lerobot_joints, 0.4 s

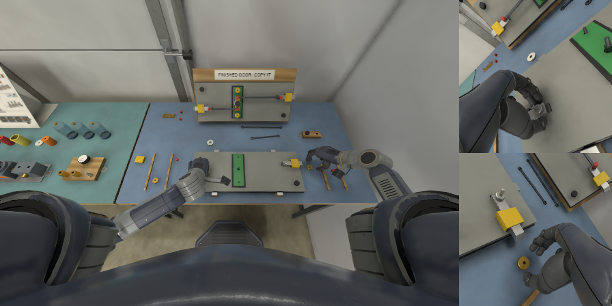R joints 99 54 -101 87 80 -51 -46, 411 -390 44, 0 0 -100, 87 50 0, 37, tips 15 21 124, 24 73 126, 7 73 125, -10 40 66, -22 39 59. L joints 81 29 -135 117 -15 -78 63, 359 107 54, 4 5 -100, -100 -3 -4, 28, tips 15 -25 124, 24 -68 125, 7 -69 126, -10 -40 63, -21 -39 58. Torso joints 698. Base. Head 0 60. Camera 99 -1 692, 50 0 -87, 0 -100 0
{"right_j1.pos": 99.1, "right_j2.pos": 54.4, "right_j3.pos": -101.3, "right_j4.pos": 87.2, "right_j5.pos": 80.4, "right_j6.pos": -50.6, "right_j7.pos": -46.3, "right_grip.pos": 39, "right_thumb_x.pos": 14.6, "right_thumb_y.pos": 21.0, "right_thumb_z.pos": 124.0, "right_index_x.pos": 23.7, "right_index_y.pos": 73.1, "right_index_z.pos": 125.6, "right_middle_x.pos": 6.6, "right_middle_y.pos": 73.1, "right_middle_z.pos": 125.4, "right_ring_x.pos": -9.8, "right_ring_y.pos": 40.4, "right_ring_z.pos": 66.0, "right_little_x.pos": -21.7, "right_little_y.pos": 39.3, "right_little_z.pos": 59.2, "left_j1.pos": 81.3, "left_j2.pos": 29.3, "left_j3.pos": -134.9, "left_j4.pos": 116.7, "left_j5.pos": -15.3, "left_j6.pos": -77.8, "left_j7.pos": 62.6, "left_grip.pos": 29, "left_thumb_x.pos": 15.2, "left_thumb_y.pos": -25.2, "left_thumb_z.pos": 124.0, "left_index_x.pos": 23.9, "left_index_y.pos": -68.0, "left_index_z.pos": 125.3, "left_middle_x.pos": 6.5, "left_middle_y.pos": -68.6, "left_middle_z.pos": 125.8, "left_ring_x.pos": -10.1, "left_ring_y.pos": -40.2, "left_ring_z.pos": 63.4, "left_little_x.pos": -21.2, "left_little_y.pos": -38.6, "left_little_z.pos": 57.6, "t1.pos": 697.9, "forward.pos": 0.0, "left.pos": 0.0, "turn_left.pos": 0.0, "pan.pos": 0.0, "tilt.pos": 60.1}

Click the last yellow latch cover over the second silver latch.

{"right_j1.pos": 99.1, "right_j2.pos": 54.4, "right_j3.pos": -101.3, "right_j4.pos": 87.2, "right_j5.pos": 80.4, "right_j6.pos": -50.6, "right_j7.pos": -46.3, "right_grip.pos": 39, "right_thumb_x.pos": 14.7, "right_thumb_y.pos": 20.8, "right_thumb_z.pos": 124.1, "right_index_x.pos": 23.7, "right_index_y.pos": 73.2, "right_index_z.pos": 125.6, "right_middle_x.pos": 6.6, "right_middle_y.pos": 73.2, "right_middle_z.pos": 125.3, "right_ring_x.pos": -9.9, "right_ring_y.pos": 40.5, "right_ring_z.pos": 65.5, "right_little_x.pos": -21.5, "right_little_y.pos": 39.3, "right_little_z.pos": 59.2, "left_j1.pos": 80.9, "left_j2.pos": 29.1, "left_j3.pos": -133.8, "left_j4.pos": 118.1, "left_j5.pos": -14.8, "left_j6.pos": -79.2, "left_j7.pos": 61.4, "left_grip.pos": 29, "left_thumb_x.pos": 15.4, "left_thumb_y.pos": -25.1, "left_thumb_z.pos": 123.9, "left_index_x.pos": 23.8, "left_index_y.pos": -68.1, "left_index_z.pos": 125.3, "left_middle_x.pos": 6.5, "left_middle_y.pos": -68.6, "left_middle_z.pos": 125.8, "left_ring_x.pos": -10.2, "left_ring_y.pos": -40.4, "left_ring_z.pos": 65.5, "left_little_x.pos": -21.2, "left_little_y.pos": -38.6, "left_little_z.pos": 59.6, "t1.pos": 697.9, "forward.pos": 0.2, "left.pos": 0.1, "turn_left.pos": 0.0, "pan.pos": 0.1, "tilt.pos": 60.0}
